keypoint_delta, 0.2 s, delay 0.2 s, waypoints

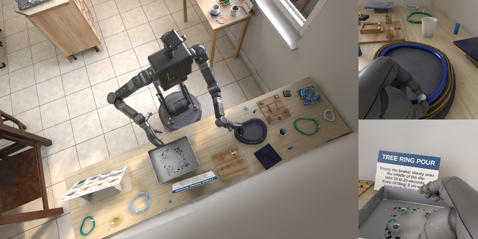R -232 1410 357, 67 72 -19, 18 -40 -90, 96, tips 15 -12 123, 21 106 124, 4 106 125, -13 107 122, -28 104 102. L 384 1546 408, 36 76 -55, -89 11 -44, 1, tips 15 -35 124, 17 -56 126, 7 -45 62, -11 -42 56, -22 -42 51. Base. Camera 1588, -7 94 33, 100 7 0

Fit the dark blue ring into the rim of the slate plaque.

R500501501500500497500496498t500500500i500500500r500500500 L500501500492502497506500503t500508500i499492499m500501502r500500500l501500500 B500500500
